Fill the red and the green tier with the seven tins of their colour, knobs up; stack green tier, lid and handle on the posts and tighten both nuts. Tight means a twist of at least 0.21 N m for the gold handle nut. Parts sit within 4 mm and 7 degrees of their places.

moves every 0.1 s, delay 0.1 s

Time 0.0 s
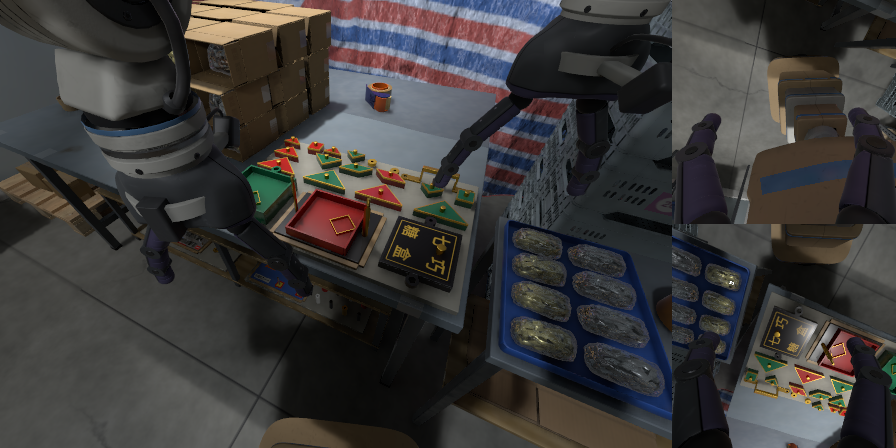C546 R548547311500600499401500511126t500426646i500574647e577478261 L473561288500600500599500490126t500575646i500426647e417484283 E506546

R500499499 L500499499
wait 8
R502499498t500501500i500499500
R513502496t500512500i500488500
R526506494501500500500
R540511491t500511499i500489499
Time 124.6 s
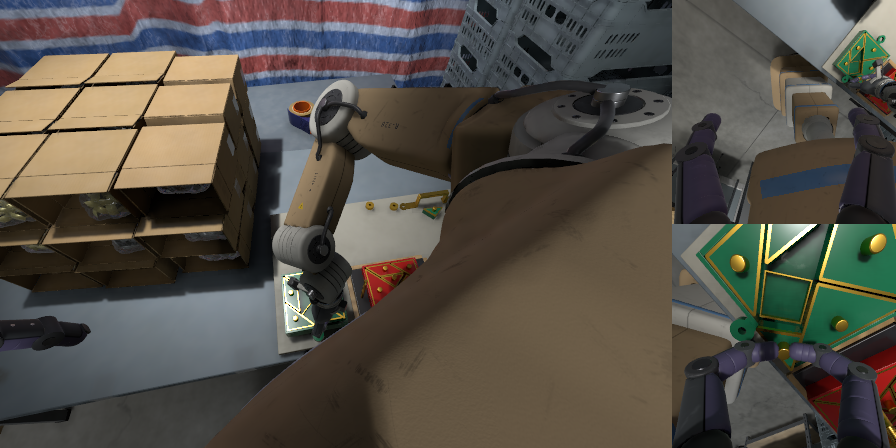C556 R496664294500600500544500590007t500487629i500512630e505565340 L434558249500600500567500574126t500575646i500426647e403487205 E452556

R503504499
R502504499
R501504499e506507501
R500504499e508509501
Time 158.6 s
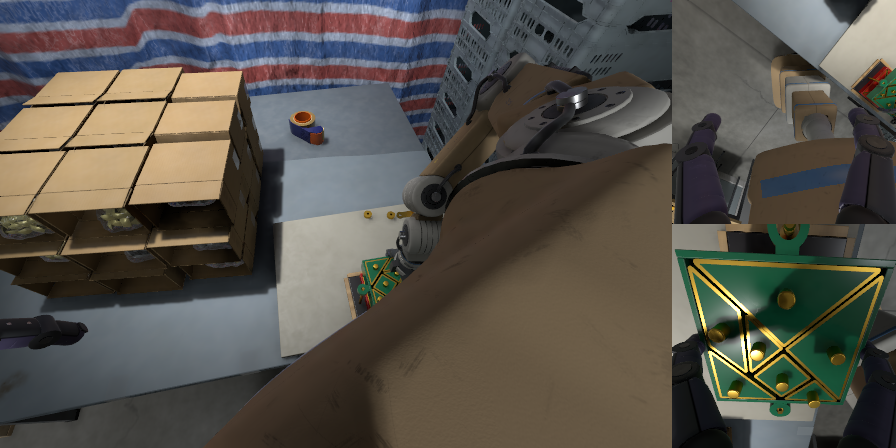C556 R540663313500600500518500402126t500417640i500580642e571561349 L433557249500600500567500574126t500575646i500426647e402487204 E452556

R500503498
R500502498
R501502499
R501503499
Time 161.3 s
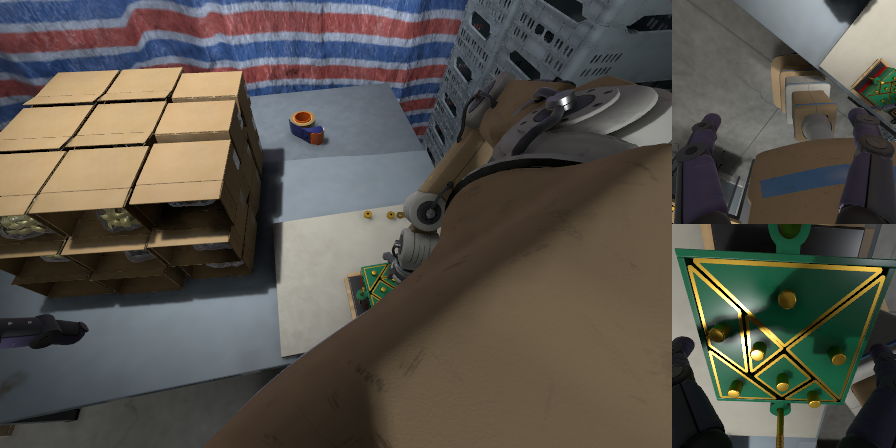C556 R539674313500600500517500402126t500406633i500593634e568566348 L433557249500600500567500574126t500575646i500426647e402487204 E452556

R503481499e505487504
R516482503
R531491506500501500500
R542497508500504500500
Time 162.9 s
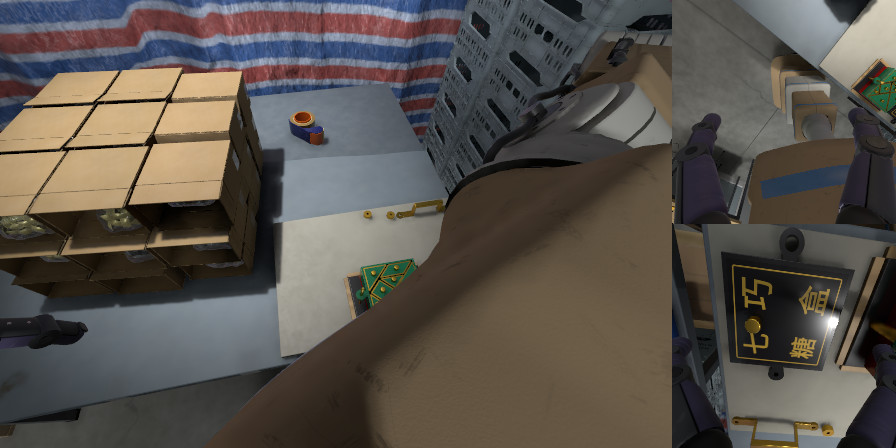C556 R593674326500600500402500478126t500406632i500594634e592548339 L433558249500600500567500574126t500575646i500426647e402487204 E452556

R500505499500501500500
hold
hold
R500504498
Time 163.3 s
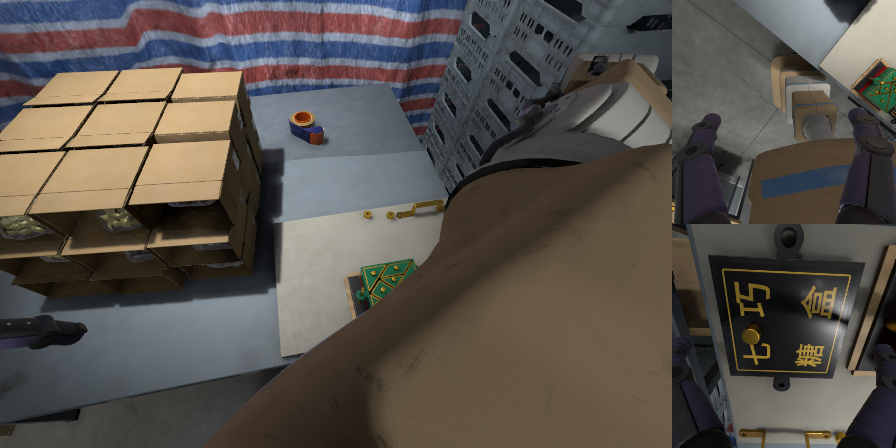C556 R593678326500600500402500482126t500406632i500594634e591553340 L433558249500600500567500574126t500575646i500426647e402487204 E452556

R500510498
R500514498
R500515499e496517497
R500514499
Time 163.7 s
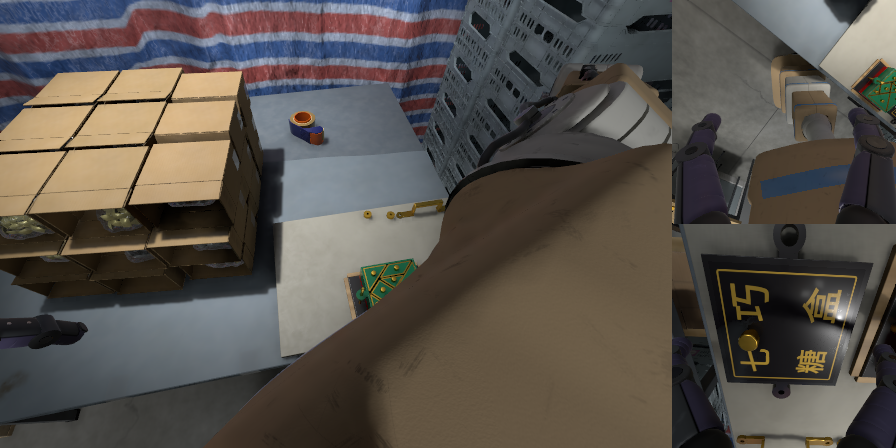C556 R593682326500600500402500482126t500406632i500594634e589557340 L433558249500600500567500574126t500575646i500426647e402487204 E452556

R500511498
R500508499
R500505499t500504504i500496502
R500502499
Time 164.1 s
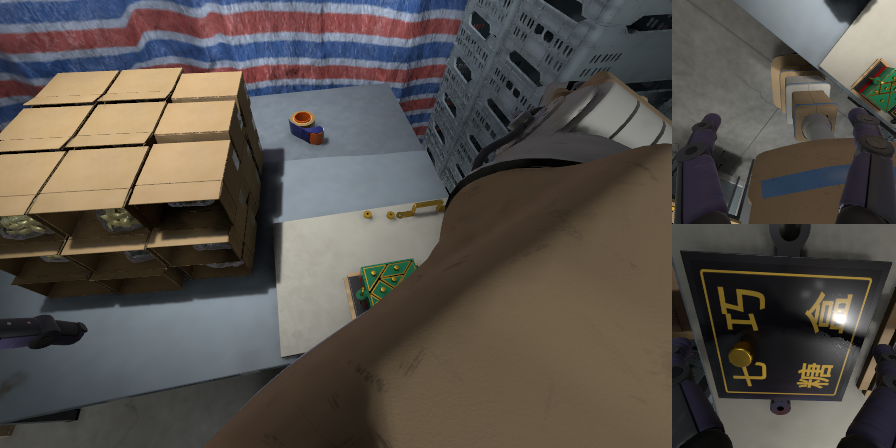C556 R593688326500600500402500482126t500406632i500594634e588563338 L433558249500600500567500574126t500575646i500426647e402487204 E452556

R500500499t500505504i500496502
Rt500507504i500494504
Rt500507505
hold
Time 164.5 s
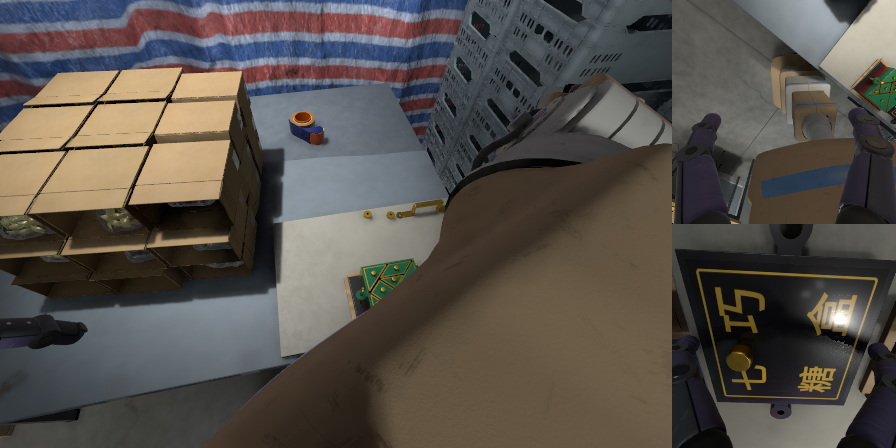C556 R593689326500600500402500482126t500411637i500590636e587564338 L433558249500600500567500574126t500575646i500426647e402487204 E452556

Rt500503503i500496503
Rt500499500i500496503
Rt500499499i500496503
Rt500505502i500496502
Rt500511505i500491504
Rt500514506i500485506
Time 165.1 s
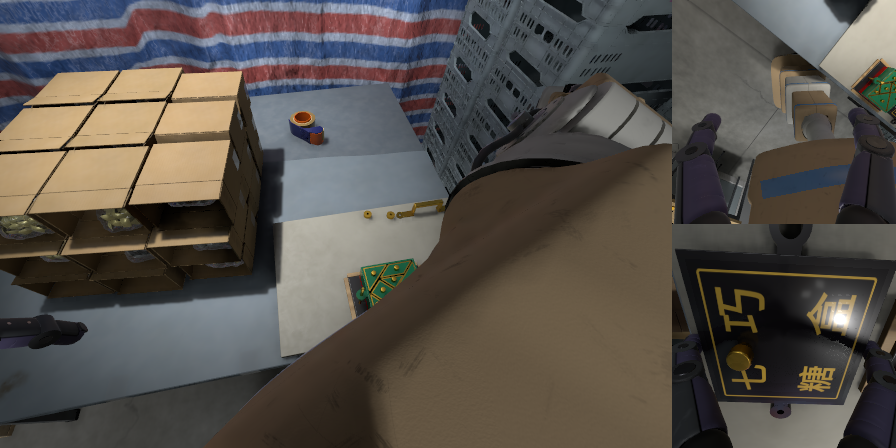C556 R593688326500600500402500482126t500415640i500585640e587563338 L433558249500600500567500574126t500575646i500426647e402487204 E452556

R500496499
R500483499i500484506
R500466499
R500450498500497500500
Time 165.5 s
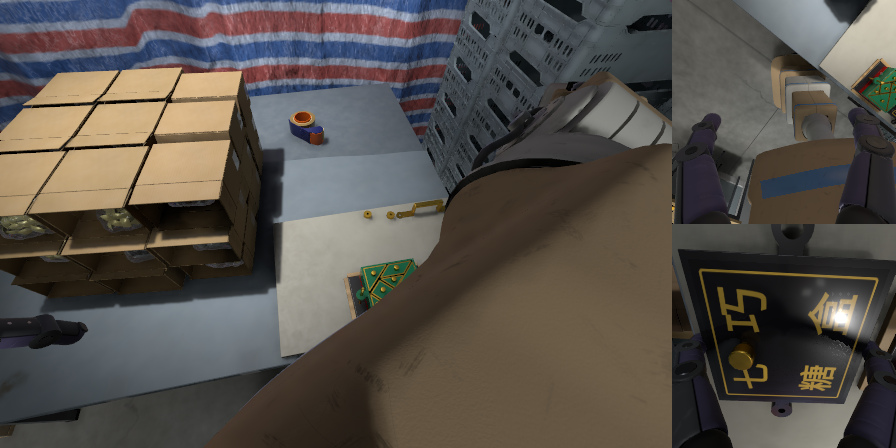C556 R593686326500600500402500482126t500419642i500584640e588561339 L433558249500600500567500574126t500575646i500426647e402487204 E452556

R499443498500492500500
R494446498500483500500
R488456498500477500500
R479469499500475501500
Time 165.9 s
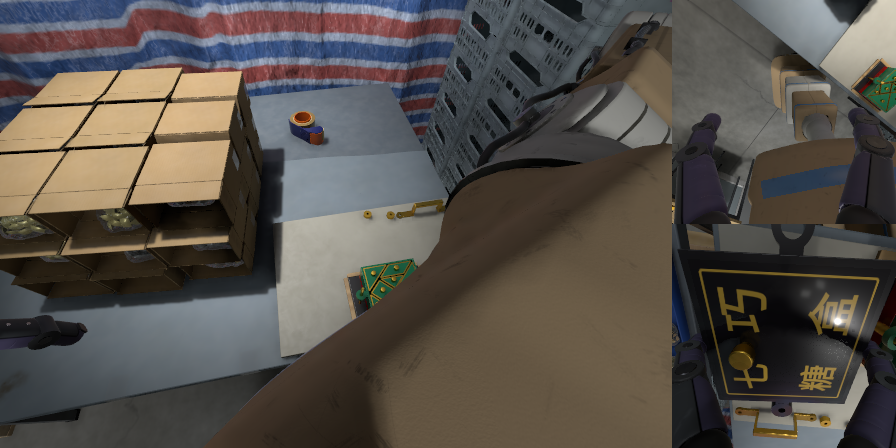C556 R593665326501600500405501470126t500419642i500584640e596539337 L433558249500600500567500574126t500575646i500426647e402487204 E452556

R471479499500474500500
R457488498500470500500
R446495498499466500500
R438498497499461500500
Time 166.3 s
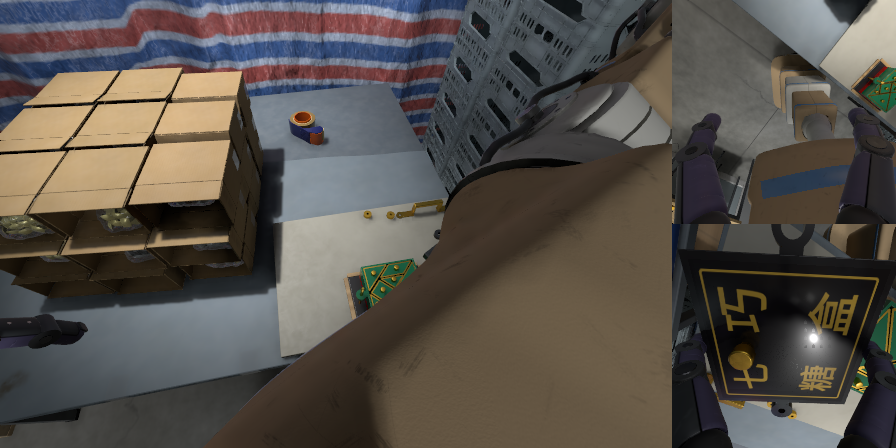C556 R580655326501600501423501436126t500419642i500584640e597532336 L433558249500600500567500574126t500575646i500426647e402487204 E452556

R436499496500459500500
R439499493500461500500
R445498488500464500500
R458498479500468500500
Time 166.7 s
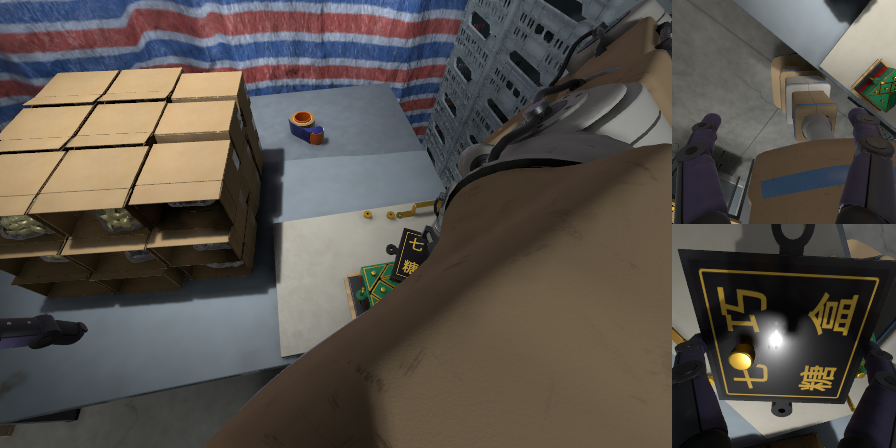C556 R554655325500600500471500404126t500419642i500584640e591545342 L433558249500600500567500574126t500575646i500426647e402487204 E452556

R471500473501474500500e470531511
R483506474501480500500e474526507
R490511480500486500500
R496508488499492499500
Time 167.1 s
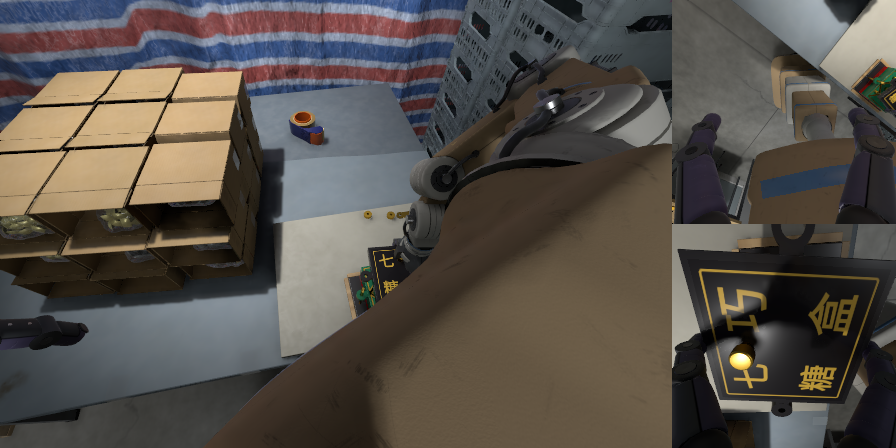C556 R541656316499600501511501401126t500419642i500584640e579558346 L433558249500600500567500574126t500575646i500426647e402487204 E452556

hold
R501499498500500500500
hold
hold
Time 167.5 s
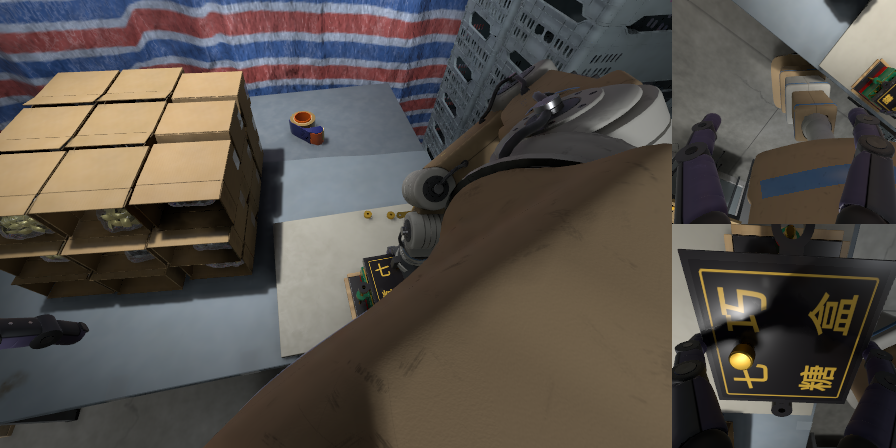C556 R540659313500600500518500402126t500419642i500584640e576561346 L433558249500600500567500574126t500575646i500426647e402487204 E452556

R500498499
R500500500
R499501501
R500502500
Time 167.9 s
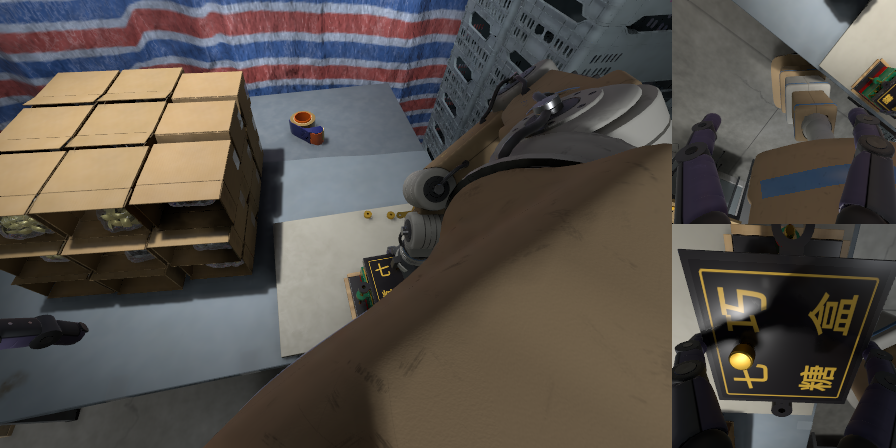C556 R539659313500600500517500402126t500419642i500584640e577561346 L433558249500600500567500574126t500575646i500426647e402487204 E452556

R500503499
R500504499
R500503499
R500503499
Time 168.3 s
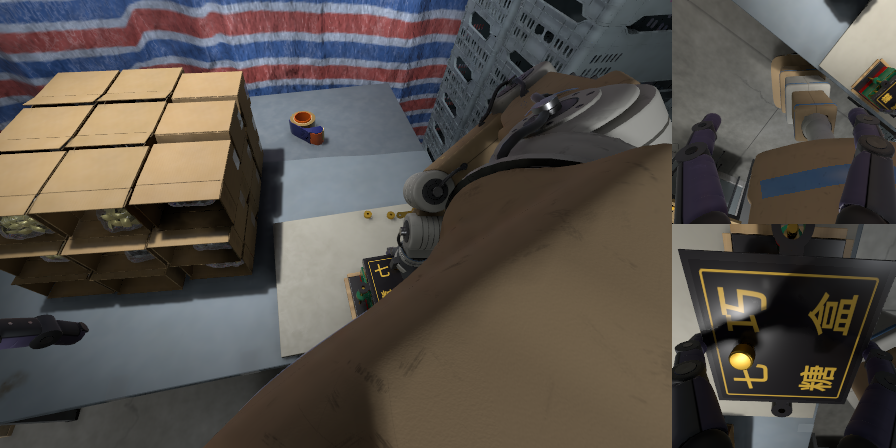C556 R539661314500600500517500402126t500419642i500584640e576562346 L433558249500600500567500574126t500575646i500426647e402487204 E452556

R500503498
R500504498
R500504499i500483507
R500503499
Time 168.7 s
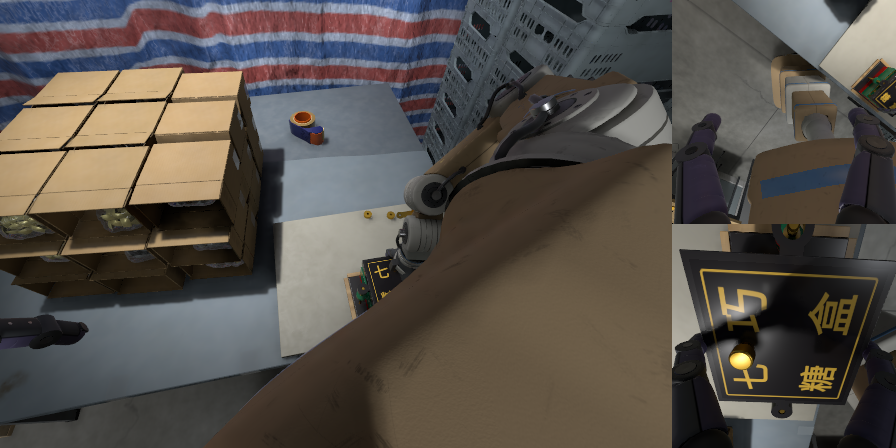C556 R539663314500600500518500402126t500419642i500584640e576563346 L433558249500600500567500574126t500575646i500426647e402487204 E452556

R500503499
R500503499
R500503499
R500503499
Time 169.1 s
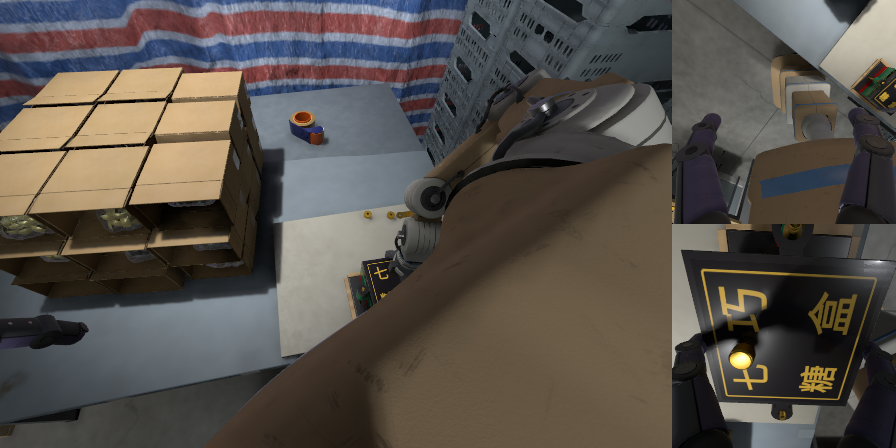C556 R539665314500600500518500402126t500419642i500584640e576564345 L433558249500600500567500574126t500575646i500426647e402487204 E452556

R500504499
R500504499
R500503499
hold
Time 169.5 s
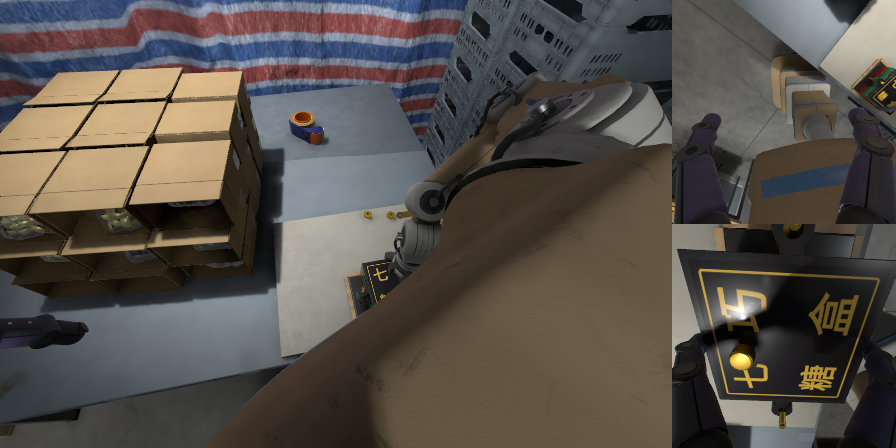C556 R539668314500600500518500402126t500419642i500584640e576565345 L433558249500600500567500574126t500575646i500426647e402487204 E452556

hold
R500499499
hold
Rt500507503i500487506
Rt500502501i500496502
Rt500499499i500501499
Rt500497498i500503498
Rt500495496i500504496
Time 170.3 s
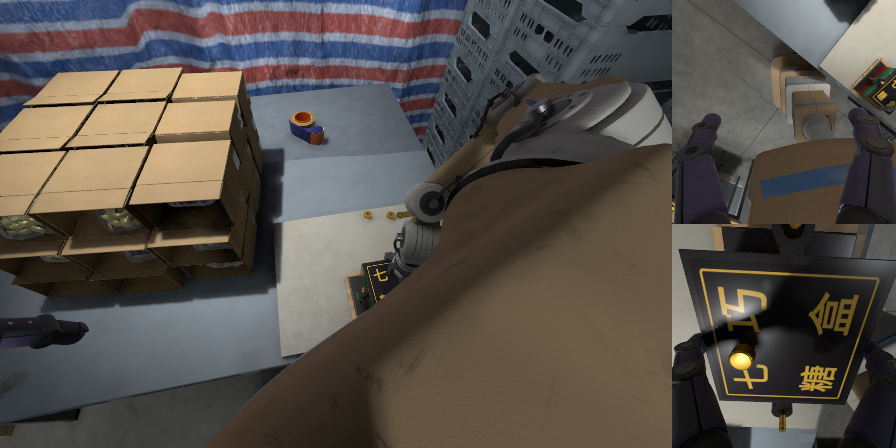C556 R539668314500600500517500402126t500418641i500586639e576566345 L433558249500600500567500574126t500575646i500426647e402487205 E452556

Rt500490493i500507495
Ri500506496
Ri500503499
R500497498
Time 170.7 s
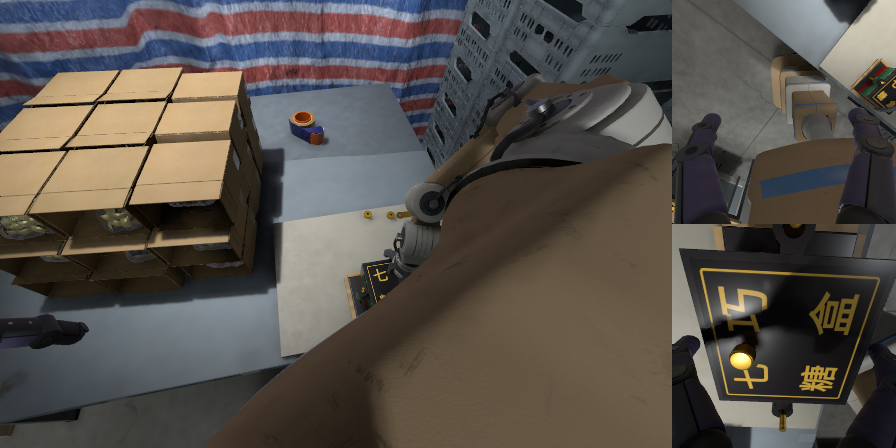C556 R539668314500600500517500402126t500411636i500590635e576566345 L433558249500600500567500574126t500575646i500426647e402487204 E452556

R501489499
R502482502i500499500
R506485513
R513493526
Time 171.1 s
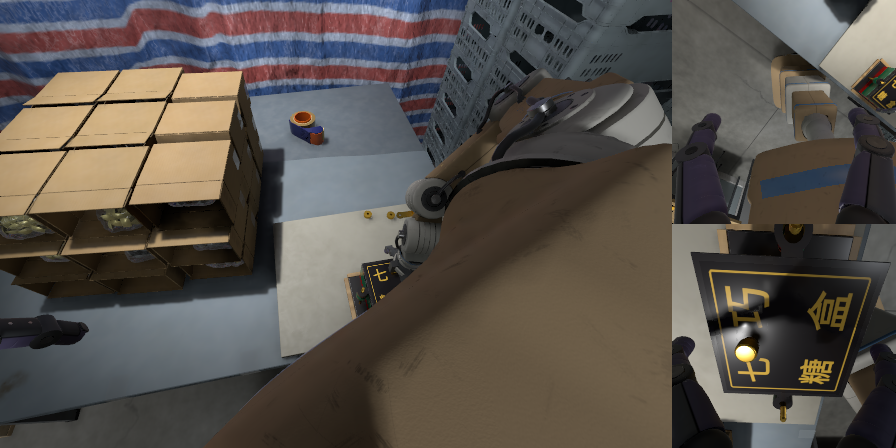C556 R540665314500600500517500402126t500407634i500592635e577563345 L433558249500600500567500574126t500575646i500426647e402487204 E452556

R521498541
R525499552
R528498557
R529498558
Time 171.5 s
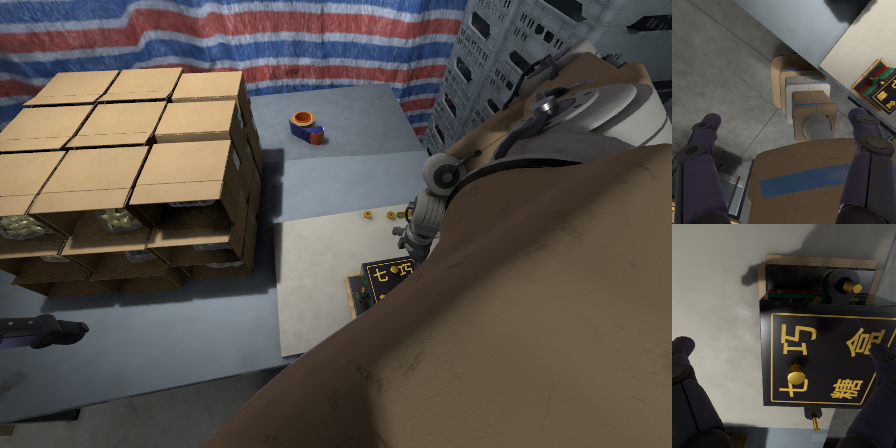C556 R547663331500600500518500402126t500407634i500592635e584553345 L433558249500600500567500574126t500575646i500426647e402487204 E452556

R530498558
R531498558t500505504i500494504
R532498558t500511509i500488509
R531498557t500511508i500489508
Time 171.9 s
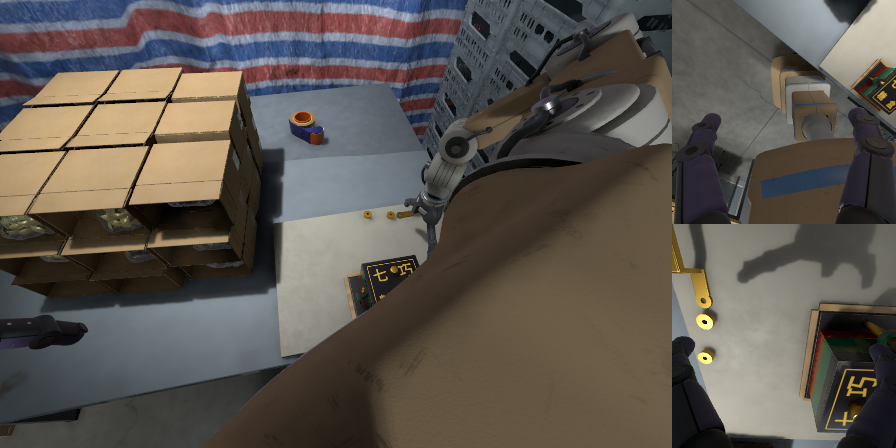C556 R560663355500600500517500402126t500408634i500591635e588546343 L433558249500600500567500574126t500575646i500426647e402487204 E452556

R530498555t500513508i500489507
R530499554501500499500t500512505i500488505
R526504546t500510504i500488504
R519511535t500507501i500491502
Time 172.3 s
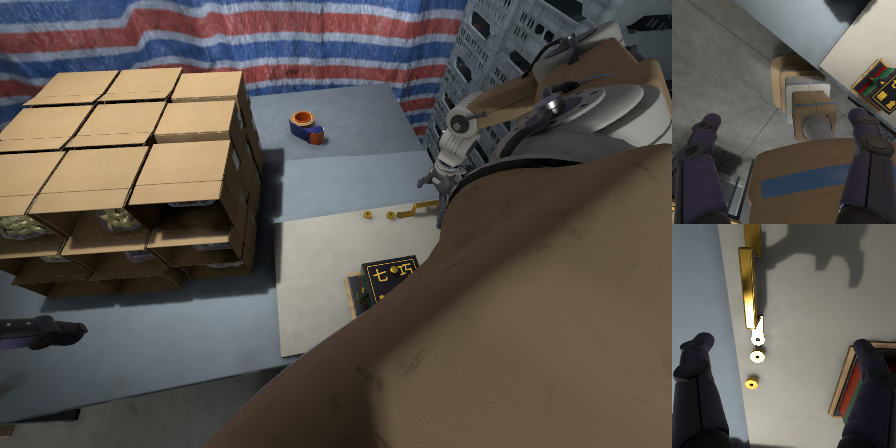C556 R573663379499600499518499402126t500423645i500577644e584550345 L433558249500600500567500574126t500575646i500426647e402487204 E452556

R512519521t500504500i500485501
R505522508t500504500i500487501
R501515501t500509500i500488500
Rt500510500i500488500
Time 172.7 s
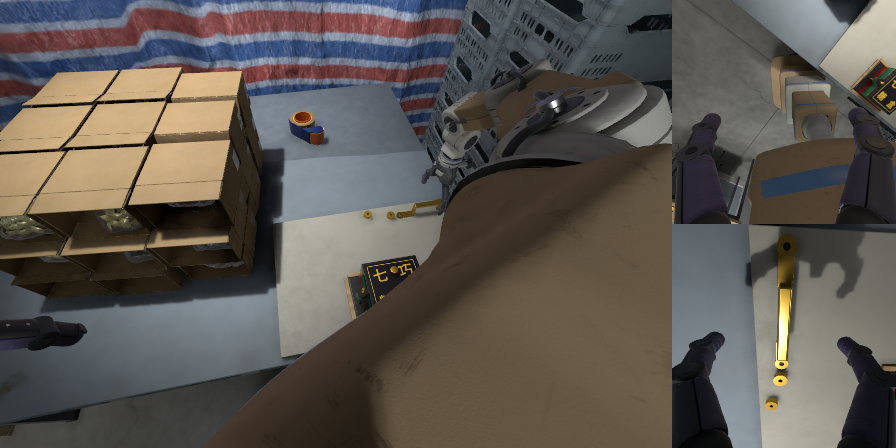C556 R578671390499600499518499402113t500431646i500561647e572563347 L433558249500600500567500574126t500575646i500426647e402487204 E452556

Rt500509500i500489500
R501498498t500507500i500488500
Rt500507500i500488500
Rt500508500i500488500
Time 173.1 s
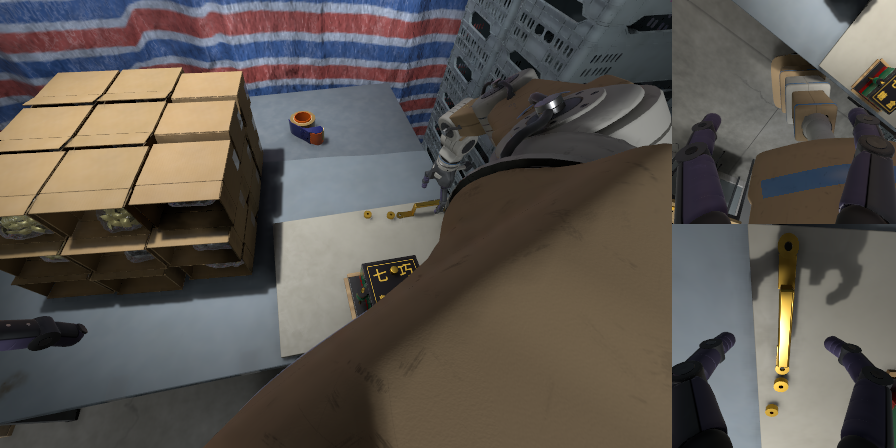C556 R579673390500600500518500402089t500443646i500548647e571565347 L433558249500600500567500574126t500575646i500426647e402487204 E452556

Rt500509500i500488500
Rt500509500i500488500
Rt500509500i500488500
Rt500509500i500495500
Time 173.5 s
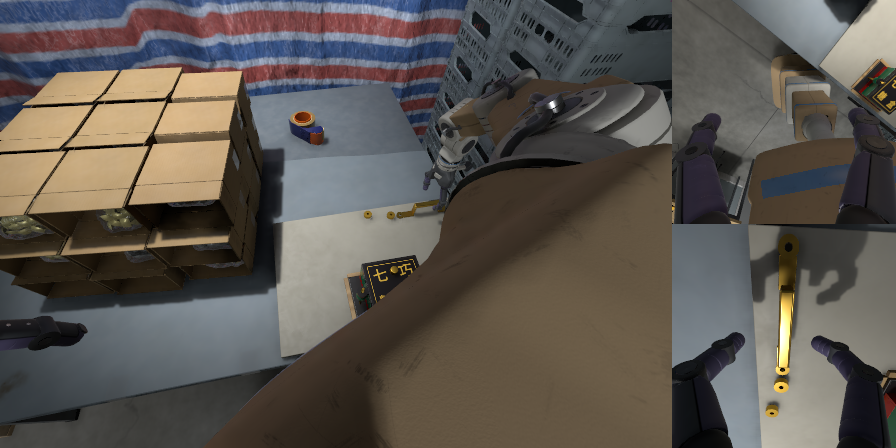C556 R579673390500600500518500402065t500453646i500534647e571565347 L433558249500600500567500574126t500575646i500426647e402487204 E452556

Rt500509500i500495500
Rt500512500i500496500
Rt500512500
Rt500501499i500496499
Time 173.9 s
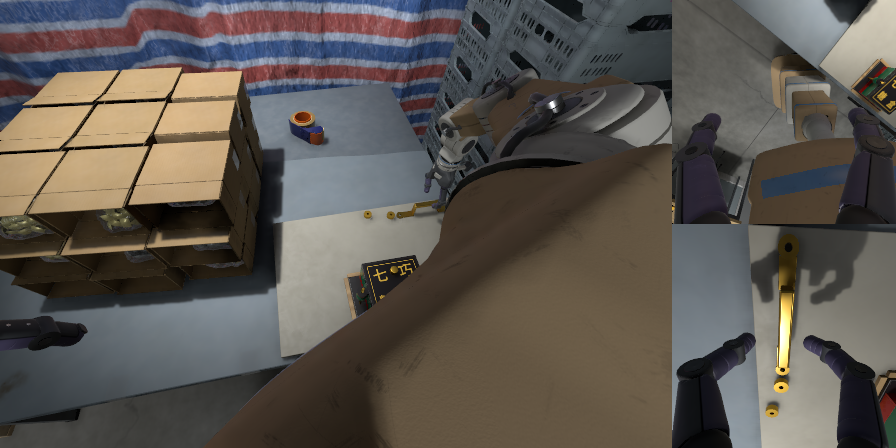C556 R579673390500600500518500402046t500464646i500527647e571565347 L433558249500600500567500574126t500575646i500426647e402487204 E452556

Rt500504499i500491498
Rt500505500i500498500
Rt500504500
Rt500504500
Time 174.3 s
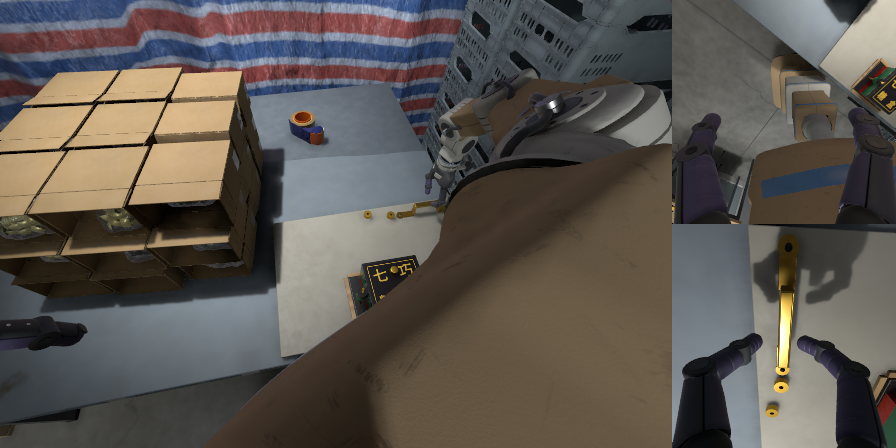C556 R579673390500600500518500402032t500472646i500520646e571565347 L433558249500600500567500574126t500575646i500426647e402487204 E452556

Ri500498500
Rt500505499i500492498
Rt500501500i500498500
Rt500501500i500503500
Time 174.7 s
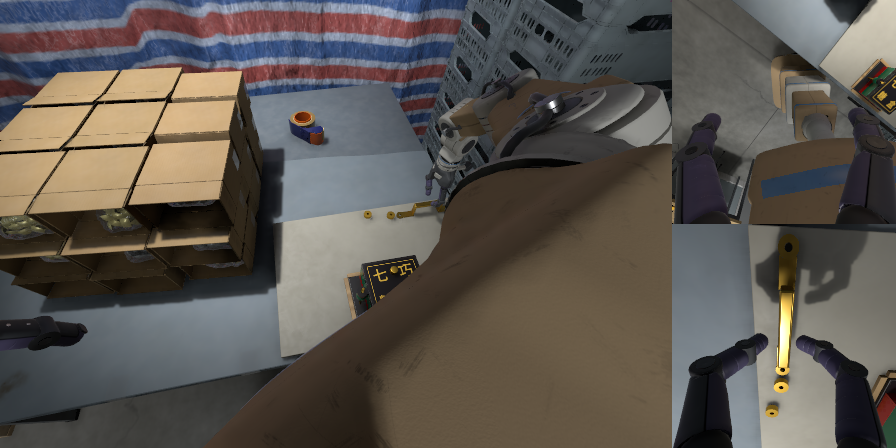C556 R579673390500600500518500402025t500477645i500518646e571565347 L433558249500600500567500574126t500575646i500426647e402487204 E452556

hold
hold
hold
hold
R500498497
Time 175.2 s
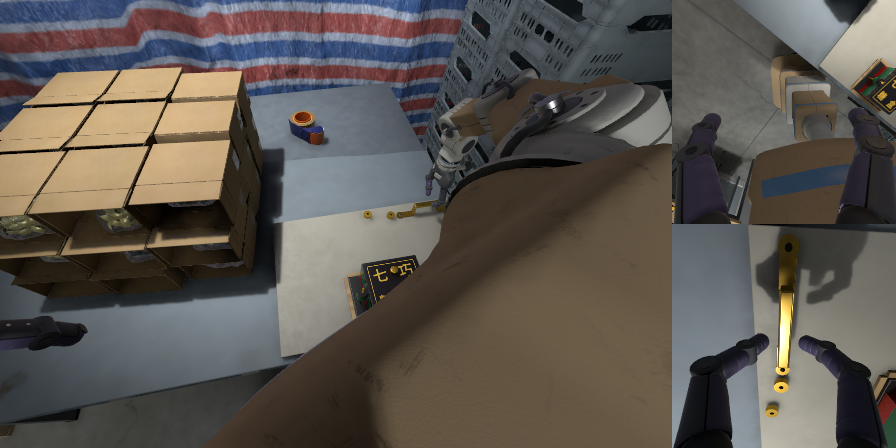C556 R579673390500600500518500402030t500477645i500523646e571565347 L433558249500600500567500574126t500575646i500426647e402487204 E452556

hold
hold
hold
R499503497
R499509497
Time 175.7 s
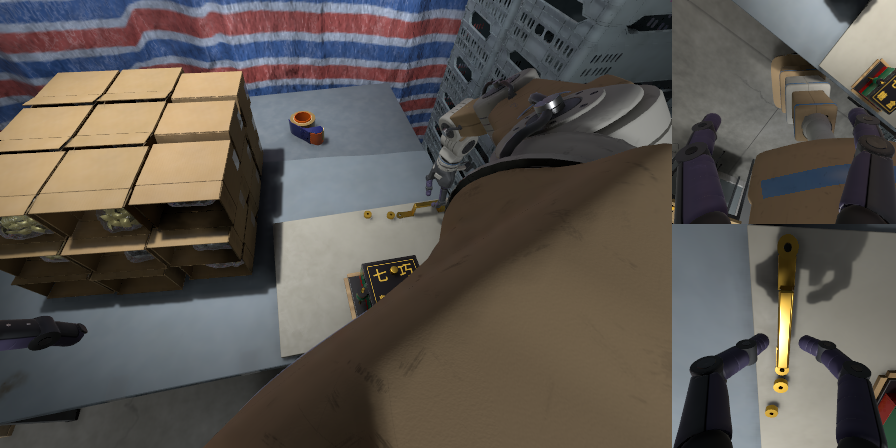C556 R579673390500600500518500402030t500477645i500523646e571565347 L433558249500600500567500574126t500575646i500426647e402487204 E452556

R500512498e485516498
R500509498t500504500i500496500e486515497
R499504498e491511497
Re495506498
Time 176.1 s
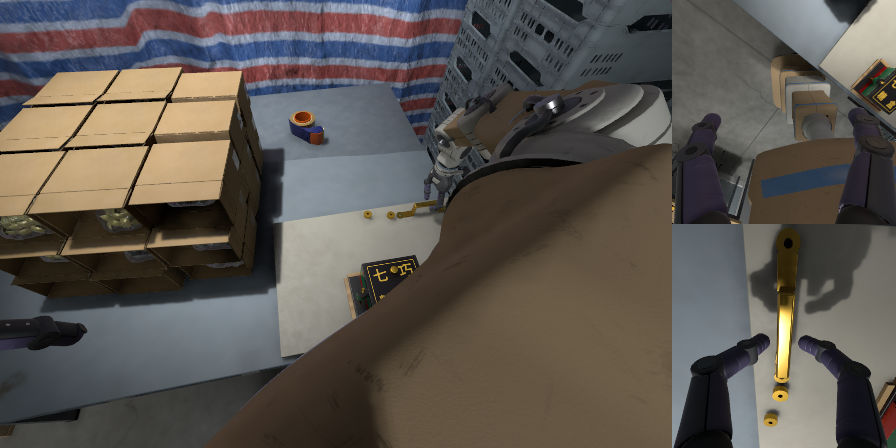C556 R579678390500600500518500402026t500478646i500522646e566570346 L433558249500600500567500574126t500575646i500426647e402487204 E452556

Rt500504500i500496500
Ri500496501
Rt500504501
Rt500504500i500495500
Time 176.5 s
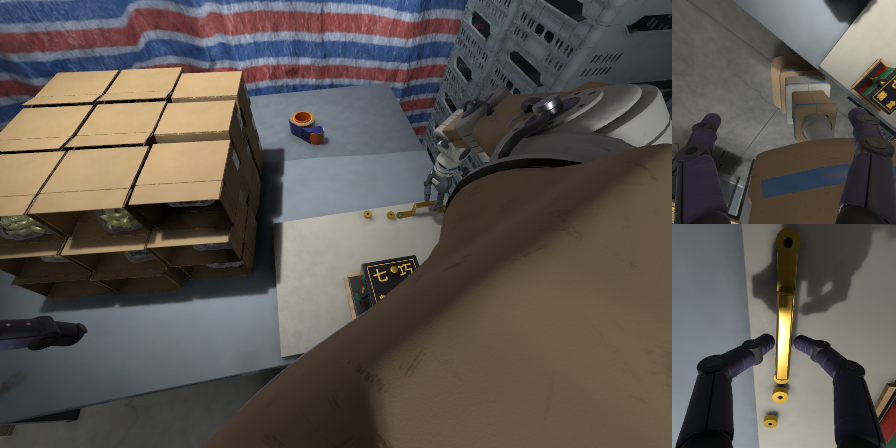C556 R579678390500600500518500402018t500483645i500517647e566571346 L433557249500600500567500574126t500575646i500426647e402487204 E452556

Rt500504501i500494500
Rt500501500i500494500
Rt500505498i500492497
Rt500515493i500479489
R500498498t500523488i500468481
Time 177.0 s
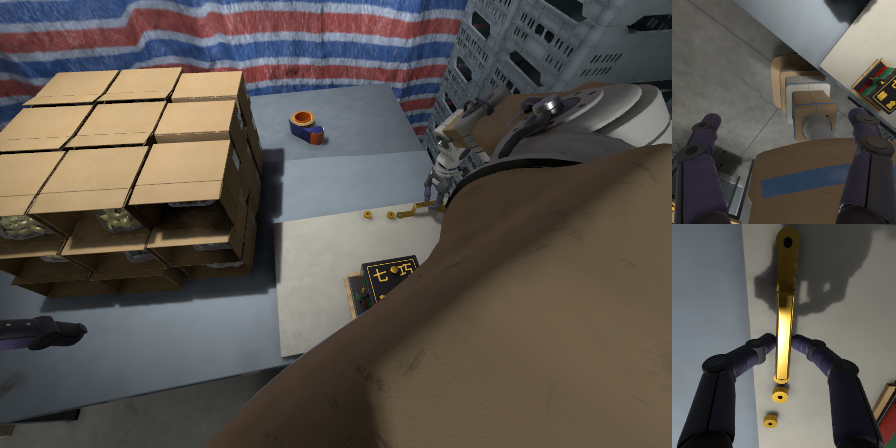C556 R579678390500600500518500402013t500485647i500514648e566571346 L433558249500600500567500574126t500575646i500426647e402487204 E452556

Rt500524487i500467480
Rt500525487i500466480
hold
Rt500524488
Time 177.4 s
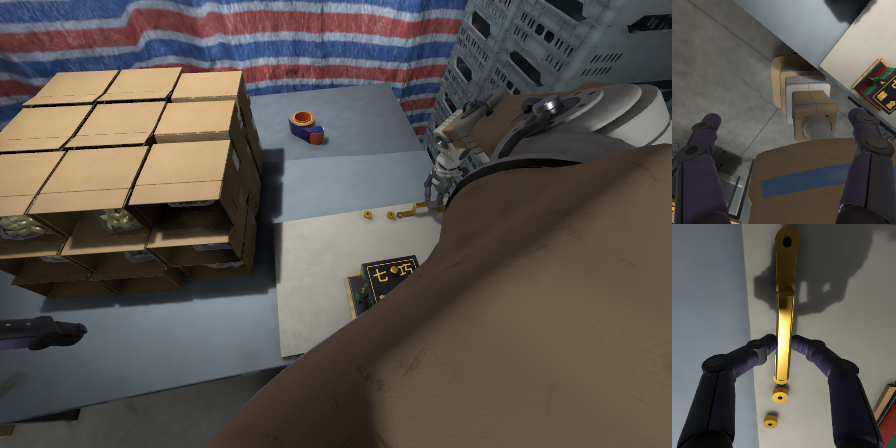C556 R578678390500600500518500402009t500487645i500513646e565572346 L433557249500600500567500574126t500575646i500426647e402487204 E452556

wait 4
R500497497
hold
hold
hold
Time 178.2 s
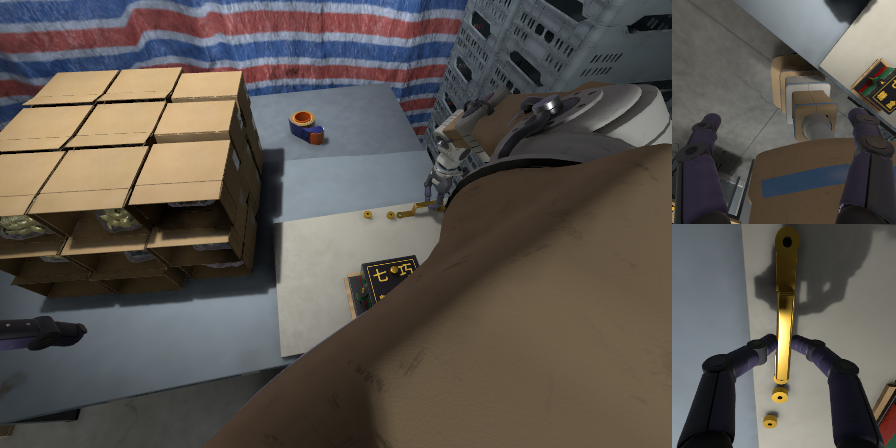C556 R579678390500600500518500402009t500487645i500513646e566571346 L433557249500600500567500574126t500575646i500426647e402487204 E452556

R500494498 L500497498
R500488498e500490501 L500491498e501492502
R500482498e498485500 L500484498e500485503
R500481497e497485499 L500483498e500483503
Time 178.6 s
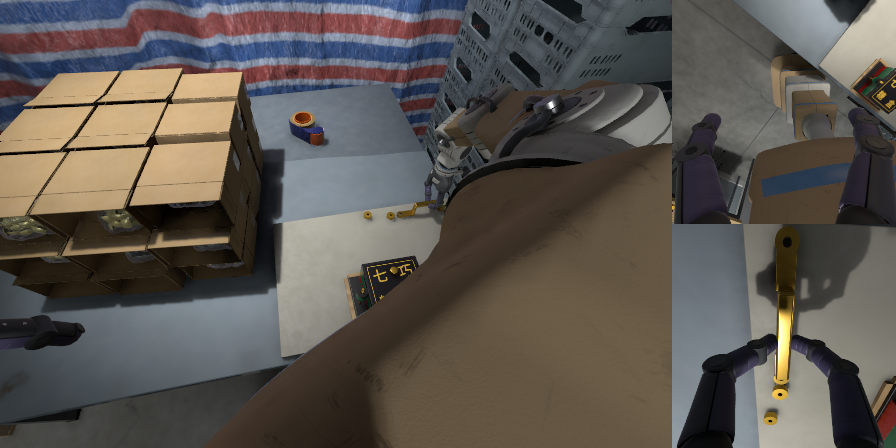C556 R579677390500600500518500402009t500487645i500513646e567571346 L433557249500600500567500574126t500575646i500426647e402488204 E452556

R499487497e498491499 L500489497e500489502
hold
hold
R500497498
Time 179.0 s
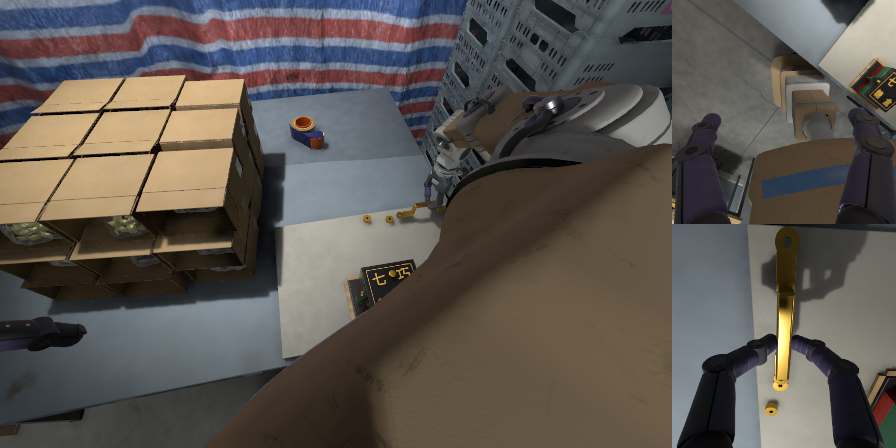C556 R578678390500600500518500402009t500487645i500513646e566571346 L433558249500600500567500574126t500575646i500426647e402487204 E452556

hold
L501499498
R500488498
R500470498
